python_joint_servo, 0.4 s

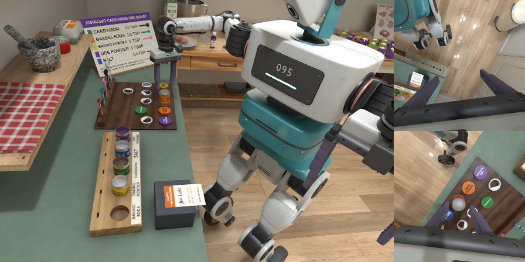R joints 98 134 -99 125 -96 90 -94, 147 -538 116, 0 1 -100, 100 -7 0, 64. L joints 116 66 -84 116 -66 112 -125, 348 301 330, 0 0 -100, 0 100 0, 128. Torso joints 295. Base. Camera 757 314 684, -56 -56 -62, -76 64 11
right.servo_j([1.708, 2.335, -1.728, 2.187, -1.672, 1.576, -1.640])
right.gripper.move(0.064)
left.servo_j([2.029, 1.159, -1.458, 2.030, -1.146, 1.953, -2.176])
left.gripper.move(0.128)
torso.move(0.295)
base.move(0.000, 0.000, 0.000)

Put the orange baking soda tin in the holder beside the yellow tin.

right.servo_j([1.703, 2.333, -1.748, 2.185, -1.687, 1.557, -1.637])
left.servo_j([2.030, 1.158, -1.458, 2.029, -1.146, 1.953, -2.176])
